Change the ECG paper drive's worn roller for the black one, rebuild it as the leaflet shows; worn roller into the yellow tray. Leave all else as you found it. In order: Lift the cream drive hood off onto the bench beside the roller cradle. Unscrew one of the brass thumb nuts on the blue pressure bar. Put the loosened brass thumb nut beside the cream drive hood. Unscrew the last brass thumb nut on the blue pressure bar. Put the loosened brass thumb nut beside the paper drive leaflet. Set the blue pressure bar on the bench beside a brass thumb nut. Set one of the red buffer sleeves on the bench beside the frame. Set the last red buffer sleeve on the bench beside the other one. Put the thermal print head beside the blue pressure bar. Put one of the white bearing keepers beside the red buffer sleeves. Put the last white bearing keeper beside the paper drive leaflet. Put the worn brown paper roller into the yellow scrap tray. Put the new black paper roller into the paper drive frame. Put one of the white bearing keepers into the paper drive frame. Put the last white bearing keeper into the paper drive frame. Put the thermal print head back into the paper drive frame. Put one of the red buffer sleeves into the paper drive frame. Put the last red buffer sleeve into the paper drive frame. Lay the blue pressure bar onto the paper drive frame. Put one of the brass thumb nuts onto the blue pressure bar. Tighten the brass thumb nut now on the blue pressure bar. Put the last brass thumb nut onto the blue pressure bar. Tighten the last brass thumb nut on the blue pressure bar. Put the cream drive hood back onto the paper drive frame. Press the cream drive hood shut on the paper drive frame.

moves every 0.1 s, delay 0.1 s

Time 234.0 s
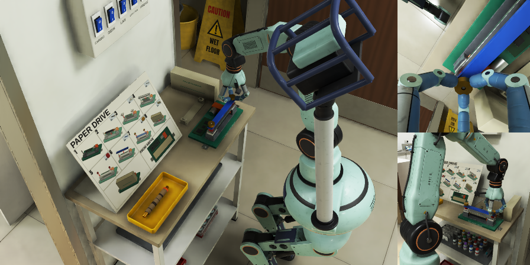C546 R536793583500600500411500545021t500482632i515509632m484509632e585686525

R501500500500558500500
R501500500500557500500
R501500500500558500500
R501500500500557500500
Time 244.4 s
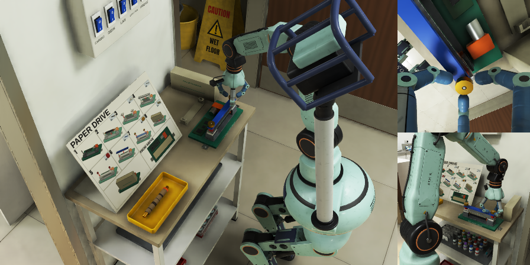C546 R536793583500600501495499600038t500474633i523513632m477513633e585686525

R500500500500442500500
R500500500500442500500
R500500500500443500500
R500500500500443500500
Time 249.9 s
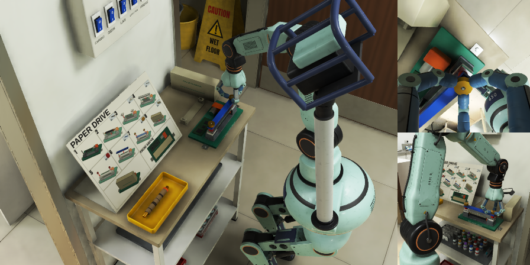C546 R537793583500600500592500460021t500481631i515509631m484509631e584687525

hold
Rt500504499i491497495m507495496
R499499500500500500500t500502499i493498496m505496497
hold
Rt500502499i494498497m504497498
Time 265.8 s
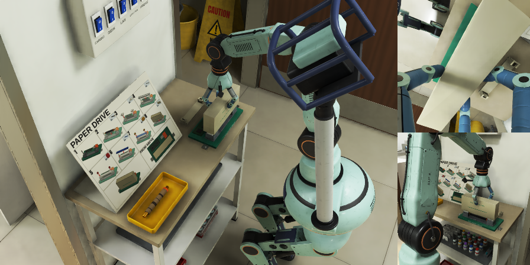C546 R523783566502600499413502549055t500459642i527518639m473518639e587685521

R501516499
R500510500
R500508500
R500507500
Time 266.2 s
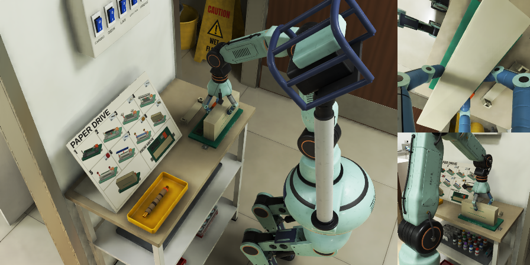C546 R523791566502600499413502549055t500459642i527518639m473518639e584686523

R500504500
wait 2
Rt500506499i498497500m502497500
Rt500500501i500500501m500500501
R500500500t500498502i502501503m498501503
R500499500t500497504i504502506m496502506
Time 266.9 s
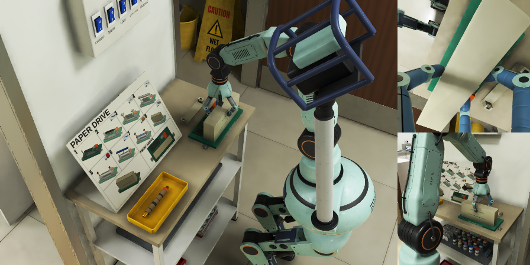C546 R523793566502600499413502549057t500458643i527519639m473519639e584686523

R500491500501500501500t500493505i510505508m489505508
R500481500501500502500t500493503i511504505m489504505
R503475498501500501500t500497500i508502502m492502502
R507476496m495501500
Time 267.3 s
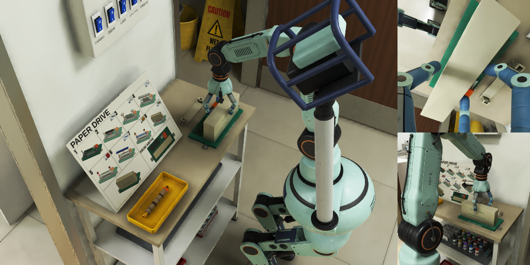C546 R523787566500600500413500549077t500451648i538524647m462524647e586686522

R514486492t500501499i503500500
R520496489
R516503491
R507507496
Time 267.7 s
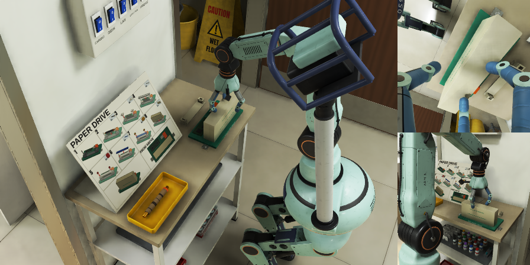C546 R530782562500600501413500549080t500452646i541524647m459524647e594684517

R502509499
R500509500
R501511500
R501514500i500501501
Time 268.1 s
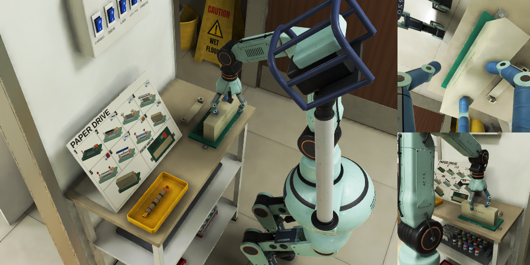C546 R530784561499600501413499549080t500452646i542523646m459524646e595684516

Ri500501501
hold
Rm499500502
Ri499502502
R500510499i499502503m499501503
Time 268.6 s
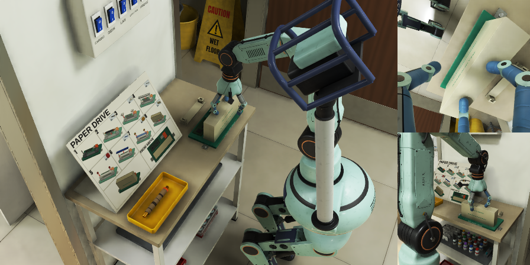C546 R530785561498600502413497549080t500452646i542523645m459524645e595684516

R500501499m498501503
R501490500i500503503
R502478500
R505471497i500499499m501499499
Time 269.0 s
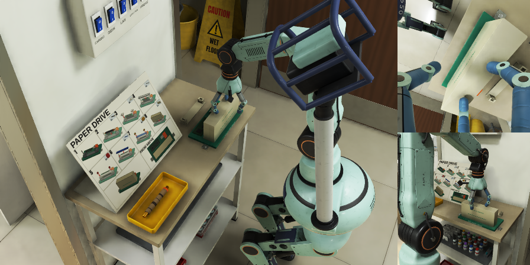C546 R531781561500600501413499549082t500452646i542526648m457525648e596684515

R515473491
R525477485
R532481481
R534485480
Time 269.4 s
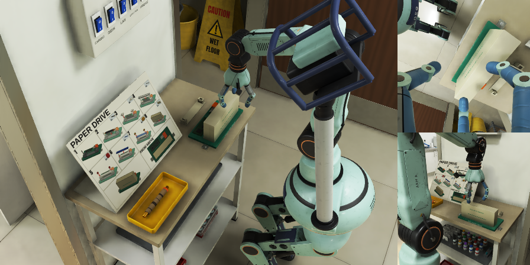C546 R539770556500600501413499549080t500452646i541524647m458524647e605683509

R528490483
R520493488
R510496494
hold
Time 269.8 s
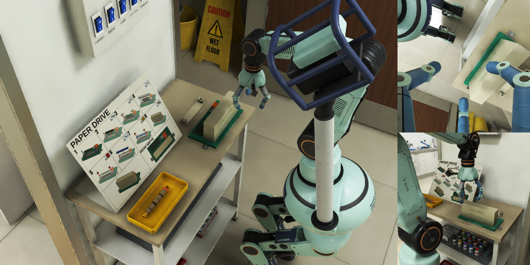C546 R550766550500600501413499549080t500452646i541524647m458524647e618684499

hold
hold
hold
hold
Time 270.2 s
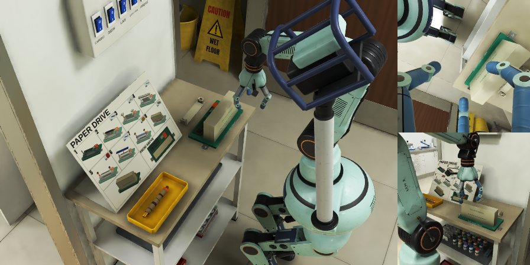C546 R550766549500600500413500549080t500452646i541524647m458524647e618684499

hold
hold
hold
hold
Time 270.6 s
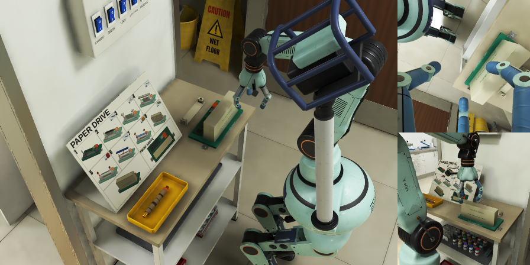C546 R550766549500600500413500549080t500452646i541524647m458524647e618684499

hold
hold
hold
hold
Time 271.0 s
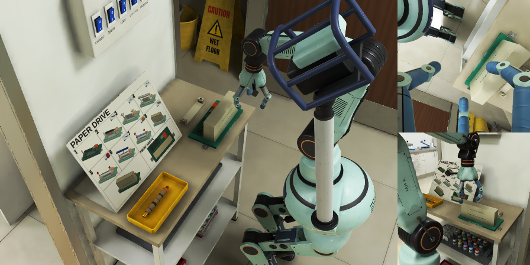C546 R550766549500600500413500549080t500452646i541524647m458524647e618684499

done
